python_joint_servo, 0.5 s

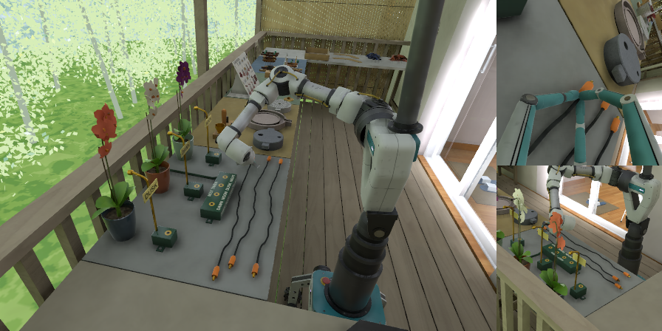R joints 109 31 -130 96 -105 104 36, 514 -353 32, -3 -79 -61, -87 -28 40, 2, tips 0 -6 200, 5 3 197, -8 7 200. Torso joints 253. Base. Camera 318 805 757, 15 -83 -54, -98 -20 4
arm.servo_j([1.901, 0.537, -2.261, 1.672, -1.838, 1.808, 0.620])
arm.gripper.move(0.002)
arm.move_thumb(0.000, -0.006, 0.200)
arm.move_index(0.005, 0.003, 0.197)
arm.move_middle(-0.008, 0.007, 0.200)
torso.move(0.253)
base.move(0.000, 0.000, 0.000)

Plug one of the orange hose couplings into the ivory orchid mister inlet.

arm.servo_j([1.966, 0.560, -2.244, 1.710, -1.811, 1.851, 0.592])
arm.gripper.move(0.000)
arm.move_thumb(0.000, 0.003, 0.196)
arm.move_index(0.001, 0.000, 0.196)
arm.move_middle(0.004, -0.002, 0.195)
